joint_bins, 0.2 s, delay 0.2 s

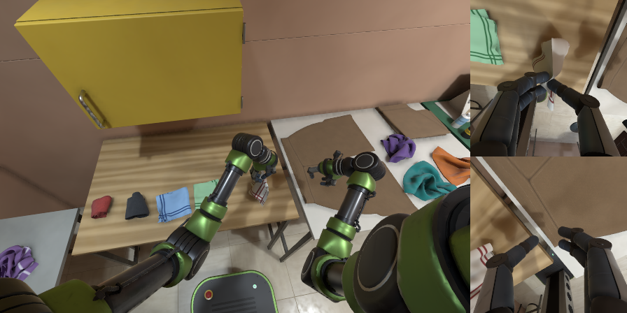R joints 41 3 109 49 -103 94, 463 -419 910, 21 -1 -98, -54 -84 -11, 30, tips 0 -24 145, 12 23 147, -12 23 147. L joints -39 24 88 29 -84 136, 487 -179 942, 0 0 -100, 5 -100 0, 0, tips 0 6 143, 12 -7 145, -12 -9 146. Torso joints 658. Base. Head -9 54. Camera 105 -13 1654, 57 -9 -82, -15 -99 0

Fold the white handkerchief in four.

128 128 128 128 128 128 61 128 128 128 128 128 128 128 128 128 130 120 140 129 123 127 0 128 128 128 128 128 128 128 128 128 128 128 128 128 128 128
